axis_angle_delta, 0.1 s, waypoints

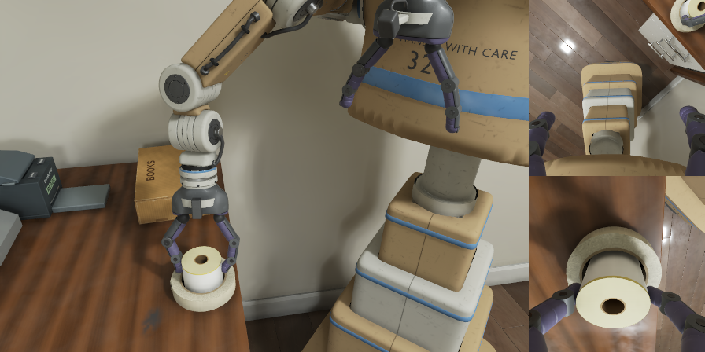R 448 -283 52, 21 16 -97, -58 82 1, 61, tips 0 -42 146, 0 35 146. L 279 -52 337, 0 0 -100, 0 -100 0, 126, tips 0 75 146, 0 -74 147. Camera 802 101 552, -69 -49 -53, -58 81 -1

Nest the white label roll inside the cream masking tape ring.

right position: 0.1 -0.1 -0.2; rotation: -0.45 -0.65 -0.62 0.4; gripper: 4.6; thumb: 0.0 0.3 0.0; index: 0.0 -0.5 -0.1
left position: 0.0 0.0 0.0; rotation: -0.74 -0.66 0.10 0.1
